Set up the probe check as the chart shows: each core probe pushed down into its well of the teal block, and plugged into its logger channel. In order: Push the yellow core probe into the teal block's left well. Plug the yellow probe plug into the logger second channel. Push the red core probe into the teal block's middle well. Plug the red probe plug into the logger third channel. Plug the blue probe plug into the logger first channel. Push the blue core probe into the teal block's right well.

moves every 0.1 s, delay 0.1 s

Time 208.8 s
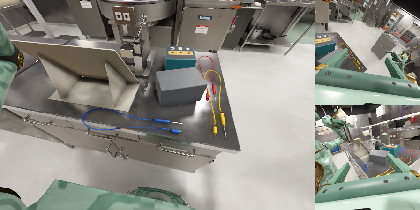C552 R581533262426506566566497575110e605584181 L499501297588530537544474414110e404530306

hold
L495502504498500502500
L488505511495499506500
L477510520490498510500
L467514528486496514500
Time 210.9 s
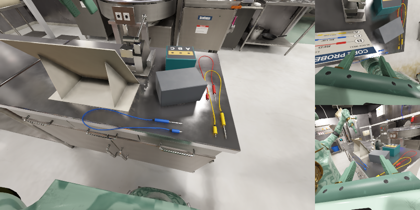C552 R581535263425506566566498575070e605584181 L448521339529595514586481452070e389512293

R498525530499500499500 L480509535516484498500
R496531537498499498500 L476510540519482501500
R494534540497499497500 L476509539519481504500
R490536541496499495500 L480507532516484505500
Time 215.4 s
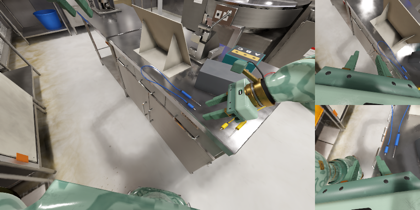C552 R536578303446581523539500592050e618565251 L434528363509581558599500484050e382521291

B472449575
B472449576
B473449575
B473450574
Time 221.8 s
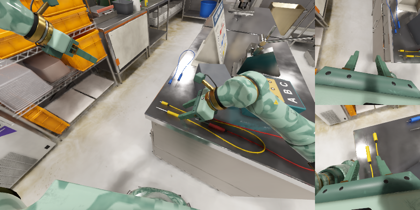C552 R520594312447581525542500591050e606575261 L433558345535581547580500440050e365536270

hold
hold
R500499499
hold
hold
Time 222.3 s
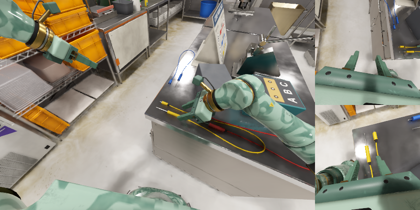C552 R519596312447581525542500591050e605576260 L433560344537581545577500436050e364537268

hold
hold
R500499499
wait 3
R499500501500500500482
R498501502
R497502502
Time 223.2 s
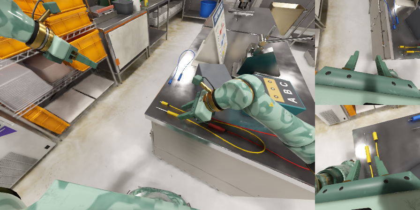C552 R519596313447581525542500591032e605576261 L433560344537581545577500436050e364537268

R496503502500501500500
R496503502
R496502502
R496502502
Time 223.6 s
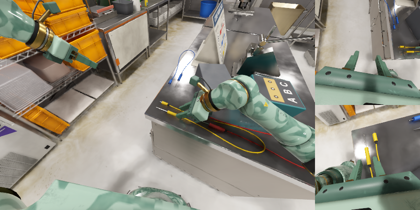C552 R517598314447581525543500590032e604577261 L433560344537581545577500436050e364537268

R496502502
R496502502
R496502502500501500500
R497503502
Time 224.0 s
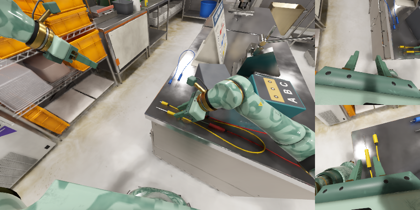C552 R515599315447581525543500590032e602577262 L433560344537581545577500436050e364537268

R498504501
R498505500
R498505500
R498505500
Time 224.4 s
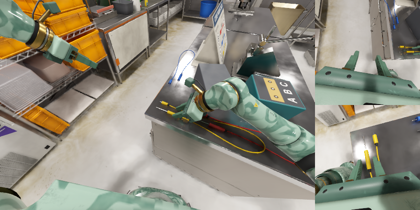C552 R514601315447581526543500590032e601578263 L433560344537581545577500436050e364537268

R499505501
R499505501
R498504500
R498504500
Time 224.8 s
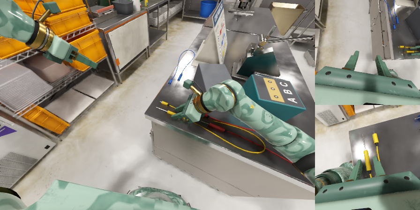C552 R514603316447581525543500590032e600579262 L433560344537581545577500436050e364537268

R499505500
R500505500
R500500500
hold
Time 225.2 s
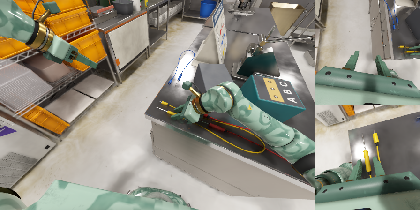C552 R513605316447581526543500590032e600580262 L433560344537581546577500436050e364537268

hold
hold
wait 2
R500500499500500500468
hold
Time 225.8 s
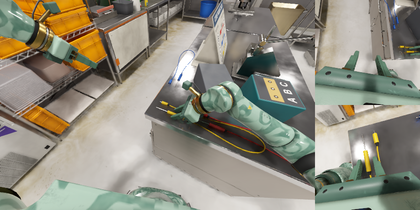C552 R513605316447581526543500590032e600580262 L433560344537581545577500436050e364537268

hold
hold
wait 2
R500499500
R500495500
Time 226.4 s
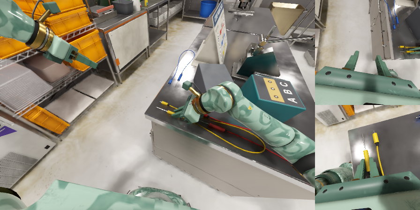C552 R513605316447581526544500590013e600580262 L433560344537581545577500436050e364537268

R500490499
R501481499
R502474500501499500500
R506468500503497498500
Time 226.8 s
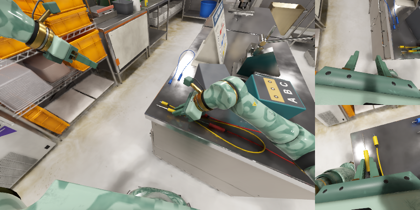C552 R514599316447581526543500590013e600578264 L433560344537581545577500436050e364537268

R513464500506495495500
R523463500511491492500
R533463500516487488500
R540464500519484485500
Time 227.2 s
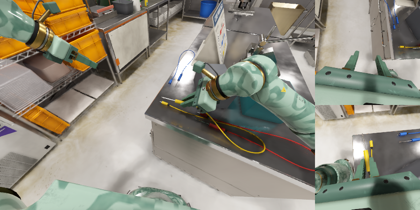C552 R521583316452582531533483593013e605567267 L433560344538581545577500436050e364537268

R543466500520483483500
R544468501519482481500
R545469501519482480500
R546471501518483479500
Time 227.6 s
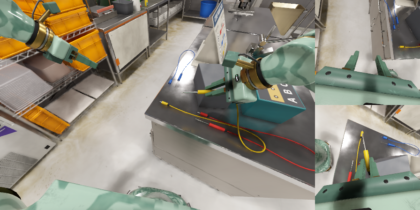C552 R538570317462582544504455589013e618552260 L433560344538581545577500436050e364537268

R546473500517483478500
R545475500516483477500
R545476501515484476500
R545478501513484475500
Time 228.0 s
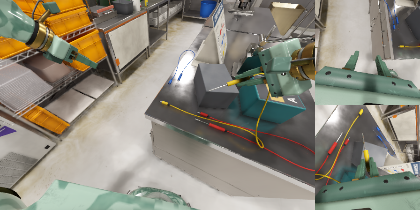C552 R561556317477578559459438567013e627540246 L433560344538581545577500436050e364537268

R545479500512485474500
R546481500512485474500
R546484500511485473500
R545486500509487472500
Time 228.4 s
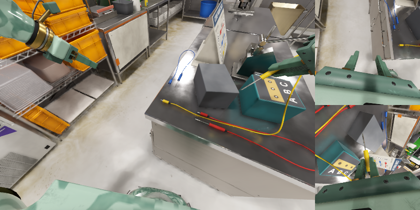C552 R582547318492572569423451541013e631535232 L433560344538581545577500436050e364537268

R544488500508488472500
R542492500507488473500
R538498499506490475500
R528506499504493481500
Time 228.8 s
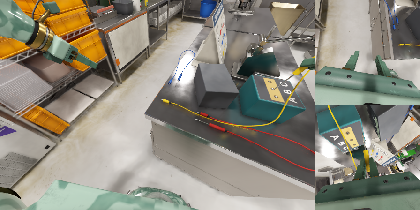C552 R601543318506563577403484520013e633534219 L433560344538581545577500436050e364537268

R517514500502496488500
R508516500501498494500
R503514499501499498500
R501509499
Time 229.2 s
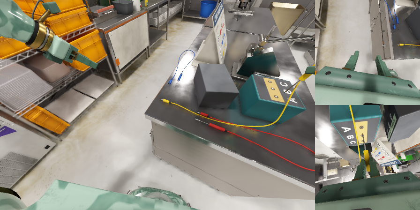C552 R608549318511559580401500514013e633534211 L433560344537581545577500436050e364537268

hold
hold
hold
R500501500
R500503501
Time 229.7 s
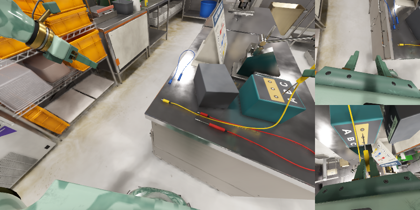C552 R608551318511559580401500514013e633534210 L433560344537581545577500436050e364537268

R499504502
R499504502
R500505502
R500505502501500499500
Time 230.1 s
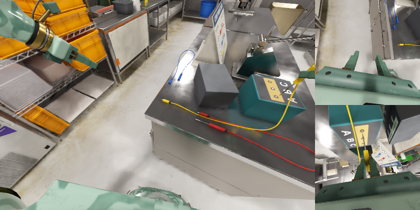C552 R608553319511559580401500514013e633534211 L433560344537581545577500436050e364537268

R500505501
R499504500
R500504500
R500505500
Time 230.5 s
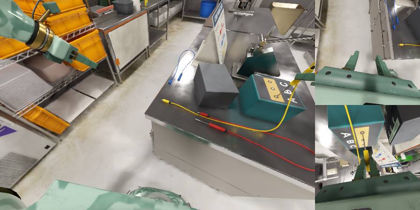C552 R608555320511558580401500514013e633534211 L433560344537581545577500436050e364537268

R500505500
R500505499
R500505499
hold
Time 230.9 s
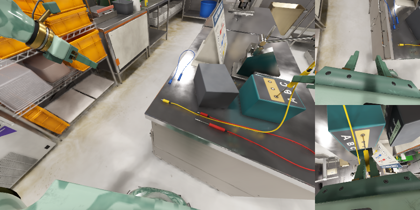C552 R608558320511558581401500514013e633535211 L433560344537581545577500436050e364537268

hold
hold
R500504499499500500500
R500508499
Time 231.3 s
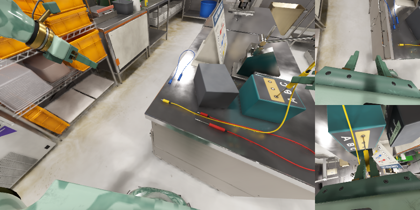C552 R608559320511558580401500514013e633535210 L433560344537581545577500436050e364537268

R500513499
R500517499
R500519499
R500520499
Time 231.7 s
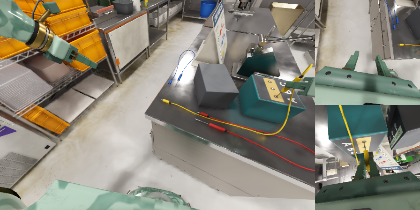C552 R608563320511558580401500514013e633535210 L433560344538581546577500436050e364537268

R501522499497501501500
R501519499
R500514499
R500510498
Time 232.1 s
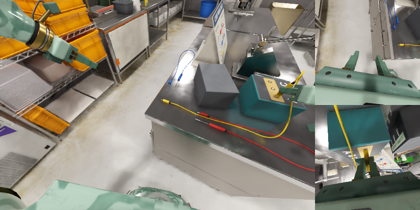C552 R608570320512558581401500514013e633536210 L433561344537581545577500436050e364537268

hold
hold
R501504499498500501500
R501502499
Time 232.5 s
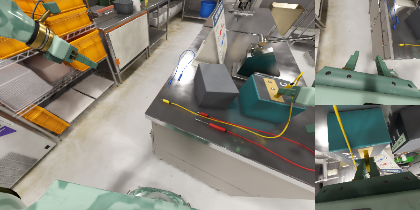C552 R608571320512558581401500514013e633536210 L433560344538581546577500436050e365537268

hold
hold
hold
R500500499500500500500
hold
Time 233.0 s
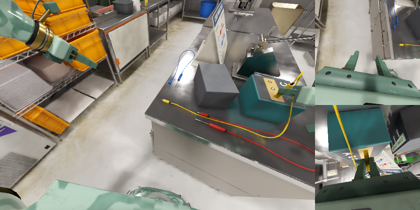C552 R608571320511558580401500514013e633536210 L433560344538581546577500436050e364537268

hold
hold
R500500500500500500513
hold
hold
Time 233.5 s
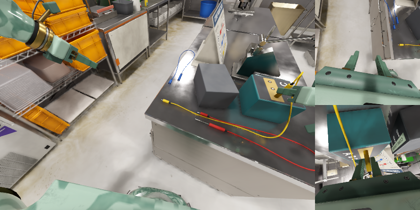C552 R608571320511558581401500514026e633536210 L433560344537581546577500436050e364537268

R500499499
R500498497
R499496493499500500500
R498491488
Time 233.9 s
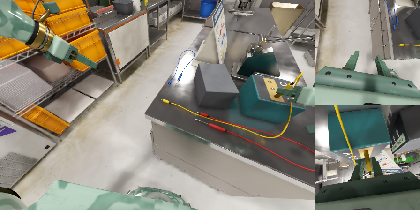C552 R608571319511558580401500514026e633536209 L433560344537581545577500436050e364537268

R498484483499500500500
R497477479
R495469478500501502500
R491462481499501504500
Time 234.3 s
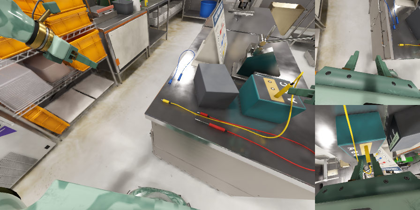C552 R607564312511559580401500514026e632533203 L433560344537581545577500436050e364537268

R484458488497502509500
R476458496495505515500
R467462504493507521500
R461468510491509525500
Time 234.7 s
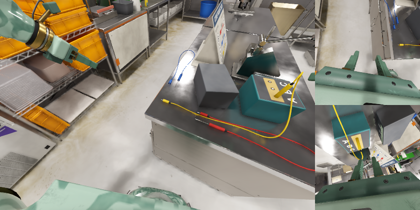C552 R598544307505565576404483521026e632532205 L433560344537581546577500436050e364537268

R456475512488511526500e497500571
R453480512486513526500e490494570
R452485512485515524500e484490565
R452491513484516522500
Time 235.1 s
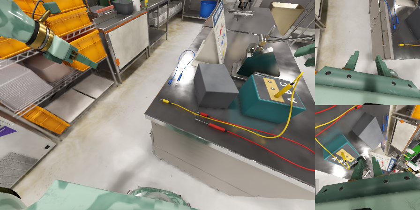C552 R579534312490577563422455543026e631532234 L433560344537581545577500437050e364536268

R452496513483518520500
R452502512482519518500
R451508512481520515500
R451514512481521512500
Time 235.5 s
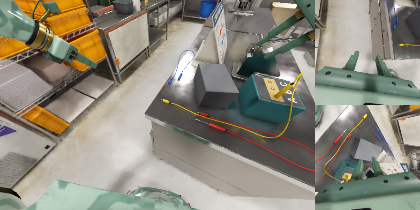C552 R557534318481588544454453575026e620527259 L433560344537581546577500437050e364537268

R452520512481523510500
R452525512481524507500e458509539
R454531512483523504500
R455535512485523501500
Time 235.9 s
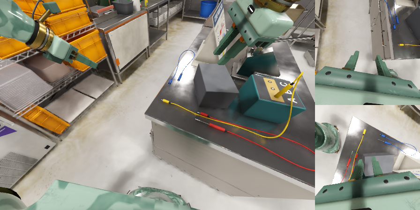C552 R535544323482596523490475596026e602527278 L433560344537581545577500437050e364537268

R458538511486523499500e458509524
R460541511488522497500e460511519
R463545511490520496500e460512516
R467546510492518496500e464515512
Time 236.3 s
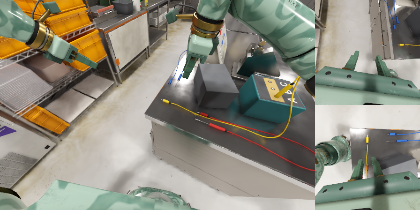C552 R517562328490599507524496597026e583532289 L433560344537581546577500437050e364537268

R473546508495516496500e469518508
R480545506497512496500e476518505
R488542504499507497500
R494538502500504499500
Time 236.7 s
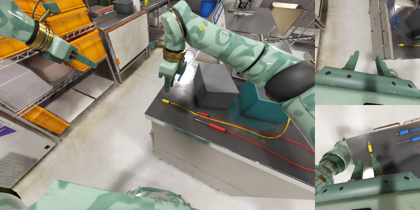C552 R506582331498600500544501590026e568539293 L433560344537581545577500437050e364536268

R498533501
R500528500
R500520500
R500512500
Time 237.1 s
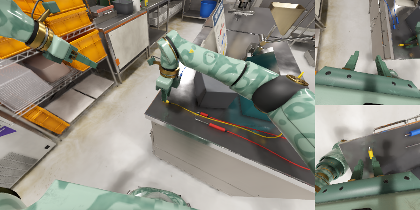C552 R504596332498600499546501589026e566547292 L433560344537581546577500436050e364536268

hold
R501501499
hold
hold
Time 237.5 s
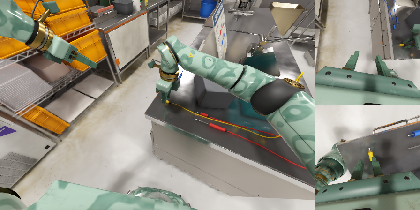C552 R505598332498600500546501589026e566550292 L433560344537581545577500436050e364537268

R500500500500500500506
R502502501500501500500
R503503501
R503504501500501500500
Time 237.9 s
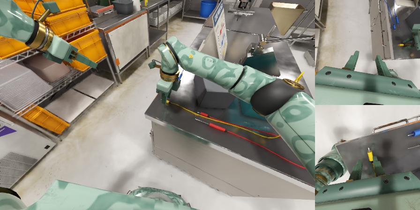C552 R505599332498600500547501588032e566550292 L433560344537581545577500436050e364537268

R503504502
R503503502501501500500
R503503502e502498500
R503504502e502497500
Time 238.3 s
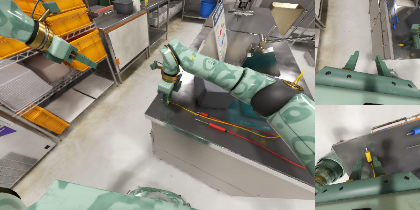C552 R506601333498600500548501588032e567551292 L433560344537581545577500436050e364537268

R502504501500501500500
R500504500
R498505501
R498505501
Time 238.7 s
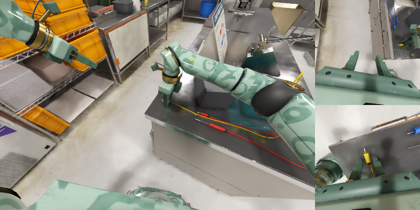C552 R507603334498600500549501587032e567551292 L433560344537581545577500436050e364537268

R498504500
R498504500
R499505500
R500505500
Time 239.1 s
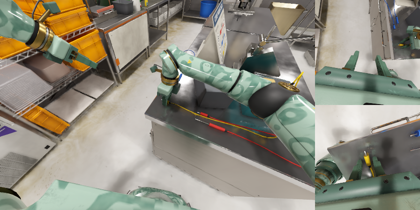C552 R506605334498600500549501587032e566552292 L433560344537581545577500436050e364537268

R501505500
R500505499
R500499500
hold
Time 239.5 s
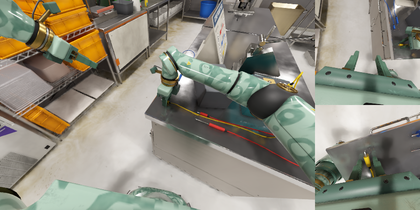C552 R506606334498600501549500587032e566553292 L433560344537581546577500436050e364537268

hold
hold
hold
R500500499
R500500499500500500468
